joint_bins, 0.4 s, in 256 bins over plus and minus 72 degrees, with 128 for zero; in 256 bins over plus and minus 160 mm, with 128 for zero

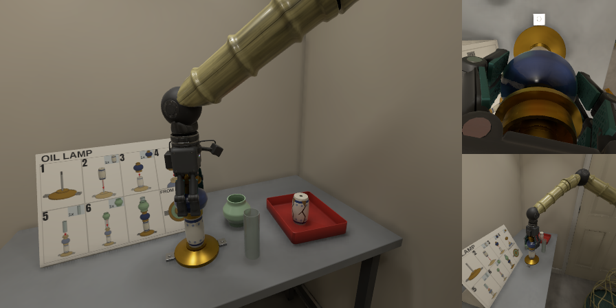R joints 120 11 41 83 -49 -57 -21, 839 -5 152, 1 1 -100, -93 37 -1, 81. Torso joints 559. Base. Camera 352 82 422, 88 -36 -30, -39 -92 -5

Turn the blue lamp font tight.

134 120 115 128 146 135 195 162 128 128 128 128
